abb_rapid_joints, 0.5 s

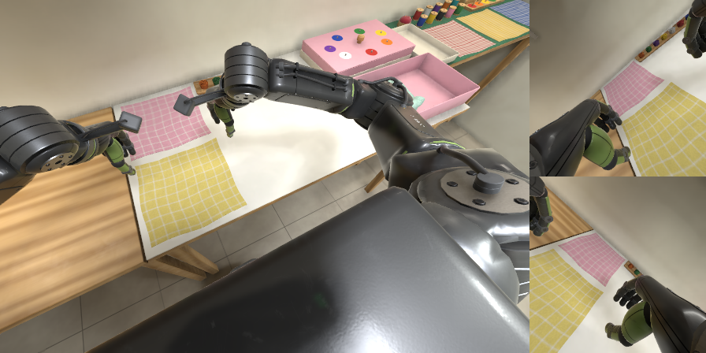R joints 61 38 -58 124 42 -96 62, 460 -111 171, 1 1 -100, 100 10 1, 40, tips 15 20 124, 21 75 125, 4 74 125, -13 74 122, -27 77 109. L joints 70 42 -68 123 47 -91 67, 460 119 170, 0 0 -100, -99 10 0, 40, tips 15 -19 124, 21 -74 125, 4 -74 125, -13 -74 122, -28 -76 109. Torso joints 398. Base. Head -27 60. Camera 81 -28 569, 44 -23 -87, -46 -89 0
T_ROB_R: MoveAbsJ [60.7,38.2,-58.2,123.7,41.8,-96.2,62.1], vmax, fine, tool0;
T_ROB_R: g_MoveTo 39.8;
T_ROB_R: Set_thumb [14.9,19.5,124.3];
T_ROB_R: Set_index [21.2,74.6,125.3];
T_ROB_R: Set_middle [3.7,74.1,125.2];
T_ROB_R: Set_ring [-12.7,74.5,121.6];
T_ROB_R: Set_little [-27.3,76.8,109.0];
T_ROB_L: MoveAbsJ [69.7,41.6,-68.4,123.3,46.5,-91.3,67.0], vmax, fine, tool0;
T_ROB_L: g_MoveTo 39.9;
T_ROB_L: Set_thumb [15.1,-19.3,124.4];
T_ROB_L: Set_index [21.1,-74.3,125.3];
T_ROB_L: Set_middle [4.0,-74.1,125.1];
T_ROB_L: Set_ring [-12.7,-74.5,121.8];
T_ROB_L: Set_little [-27.5,-76.4,109.4];
Set_torso [397.7];
Set_base [0.0,0.0,0.0];
Set_head [-27.4,60.3];

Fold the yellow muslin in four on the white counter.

T_ROB_R: MoveAbsJ [60.6,38.2,-58.2,123.7,41.8,-96.1,62.1], vmax, fine, tool0;
T_ROB_R: g_MoveTo 39.7;
T_ROB_R: Set_thumb [15.0,19.3,124.4];
T_ROB_R: Set_index [21.3,74.7,125.3];
T_ROB_R: Set_middle [3.7,73.4,125.1];
T_ROB_R: Set_ring [-12.6,74.0,121.6];
T_ROB_R: Set_little [-27.3,76.5,109.0];
T_ROB_L: MoveAbsJ [69.7,41.5,-68.5,123.3,46.5,-91.4,67.0], vmax, fine, tool0;
T_ROB_L: Set_thumb [15.2,-19.2,124.4];
T_ROB_L: Set_index [21.1,-73.9,125.3];
T_ROB_L: Set_middle [4.0,-73.5,125.0];
T_ROB_L: Set_ring [-12.6,-74.0,121.7];
T_ROB_L: Set_little [-27.4,-76.0,109.3];
Set_base [1.4,19.9,0.0];
